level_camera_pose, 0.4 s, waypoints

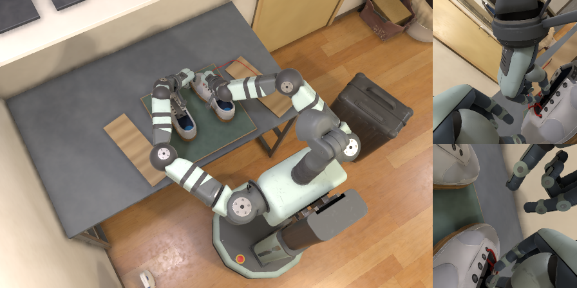R 63 1390 783, 24 94 26, -68 -3 73, 2, tips 13 29 104, 14 50 106, 5 37 63, -9 33 56. L -18 1342 759, 20 96 21, -59 29 -76, 9, tips 13 -24 105, 13 -55 106, 5 -37 62, -8 -34 55. Base. Camera 2260, 6 94 35, 100 -6 0
R516848446524594526432497573002t500500500i500500500m500500500r500500500 L496836440520596521441529424009t500500500i500500500m500500500r500500500 B500500500

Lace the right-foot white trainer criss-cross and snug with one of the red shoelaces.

R516850446532588534427500569001 L496835440520596521441529424009
